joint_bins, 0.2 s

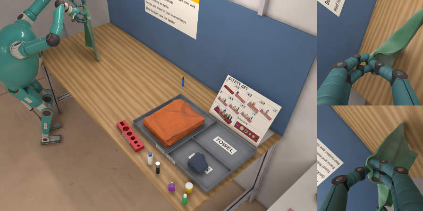R joints 126 63 -58 103 -98 86 88, 559 -80 418, 68 23 -70, -73 36 -59, 0, tips 0 -6 143, 12 7 145, -12 7 145. L joints 135 59 -62 92 -96 95 -82, 565 94 460, 67 -9 -73, -64 -58 -51, 0, tips 0 5 143, 12 -9 146, -12 0 143. Torso joints 427. Base. Camera 535 -2306 1488, 19 71 -68, 96 -27 -1

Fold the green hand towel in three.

135 126 128 122 131 136 113 0 128 128 128 128 128 128 128 128 128 129 130 130 130 130 129 113 0 128 128 128 128 128 128 128 128 128 128 128 128 128
